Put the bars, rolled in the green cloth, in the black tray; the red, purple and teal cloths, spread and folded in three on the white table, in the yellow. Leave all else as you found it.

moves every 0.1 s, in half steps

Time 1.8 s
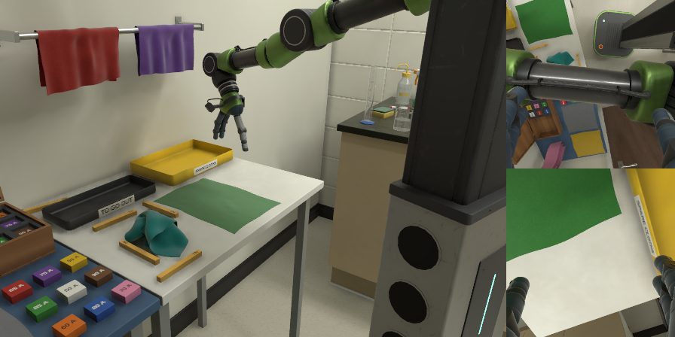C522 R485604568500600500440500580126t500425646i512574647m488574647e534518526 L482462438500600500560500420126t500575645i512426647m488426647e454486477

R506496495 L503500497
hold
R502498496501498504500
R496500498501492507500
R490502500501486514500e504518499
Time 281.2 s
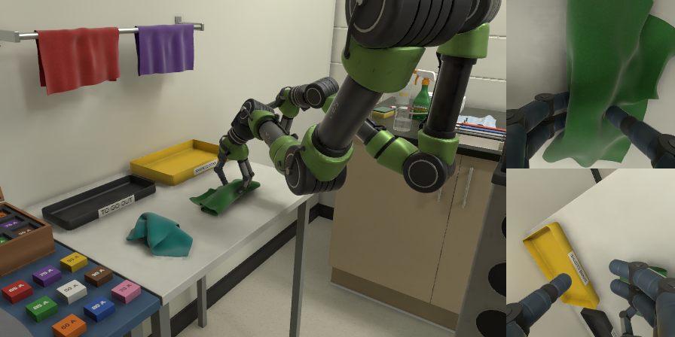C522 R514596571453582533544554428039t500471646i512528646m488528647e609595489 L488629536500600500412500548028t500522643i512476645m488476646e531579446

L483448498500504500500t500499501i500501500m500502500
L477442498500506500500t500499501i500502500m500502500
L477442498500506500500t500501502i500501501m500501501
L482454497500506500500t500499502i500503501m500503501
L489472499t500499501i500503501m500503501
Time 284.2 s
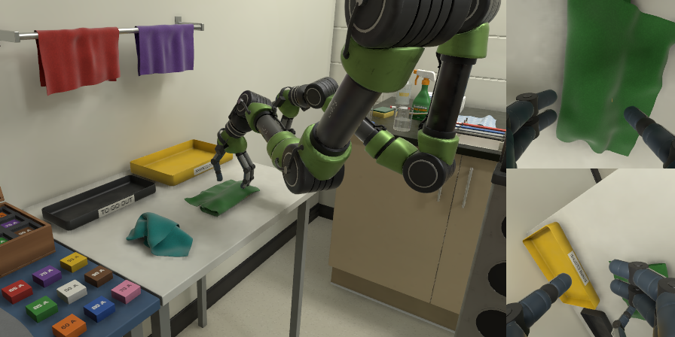C522 R514596571453582533544554428039t500471646i512528646m488528647e609595489 L487624536502600499413502550071t500545645i512456647m488457647e531578447

L503516497
L503516497t500505500i500495500m500495500
L503516497
L503516497t500505500i500495500m500495500
L503518497
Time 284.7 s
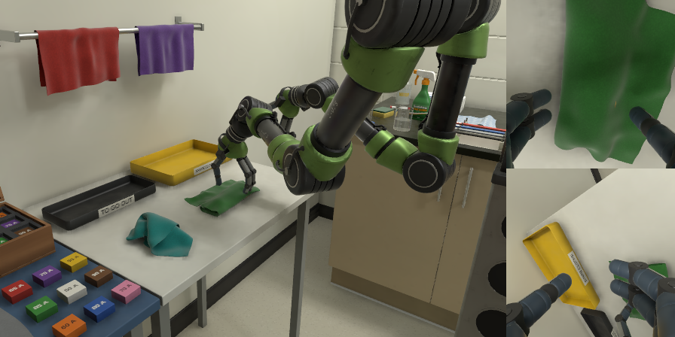C522 R514596571453582533544554428039t500471646i512528646m488528647e609595489 L487628536502600499413502550083t500551645i512451647m488451647e531579446

L502518496t500504500i500496500m500496500
L500520497t500502500
L500520497
L500522497
L500520497
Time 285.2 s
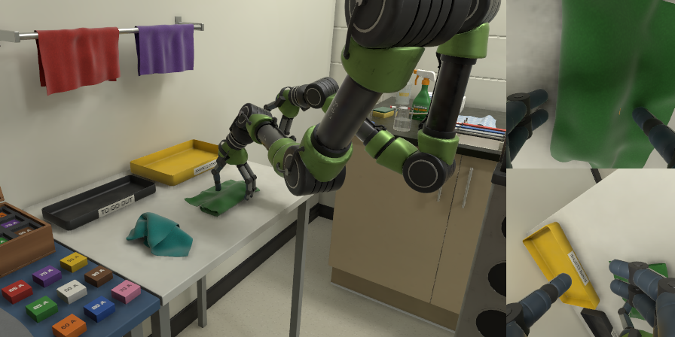C522 R514596571453582533544554428039t500471646i512528646m488528647e609595489 L488633536502600499413502550088t500553646i512448647m488448647e531579446

L500516497
hold
L500504497
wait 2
Lt500498500i500503500m500503500
Lt500496500
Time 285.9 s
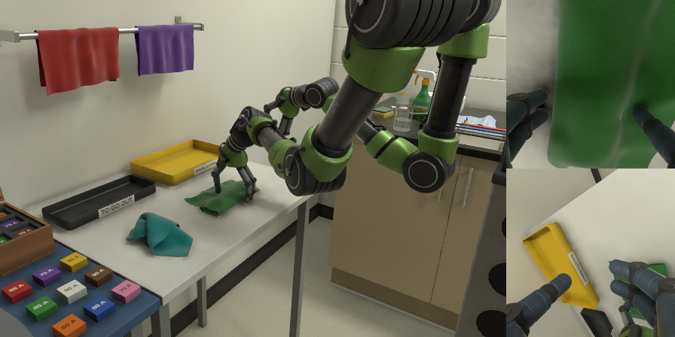C522 R514596571453582533544554428039t500471646i512528646m488528647e609595490 L487635536501600499413501550087t500553645i512448647m488448647e531579446

Lt500498500
Lt500494500i500503500m500503500
Lt500497500
Lt500495500i500503500m500503500
Li500503500m500503500
Lt500496500
Lt500491500i500506500m500506500
Lt500496500i500502500m500502500
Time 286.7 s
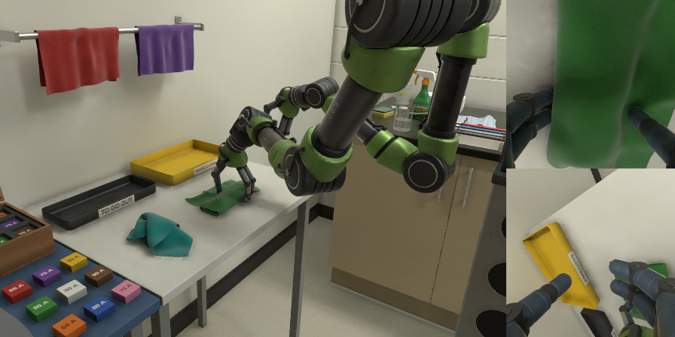C522 R514596571453582533544554428039t500471646i512528646m488528647e609595490 L487635536501600499413501550075t500546645i512455647m488455647e531579446

Lt500492500i500506500m500506500
Lt500487499i500510499m500510499
Lt500486499i500511499m500511499
Lt500487499i500510499m500510499
Li500507500m500507500
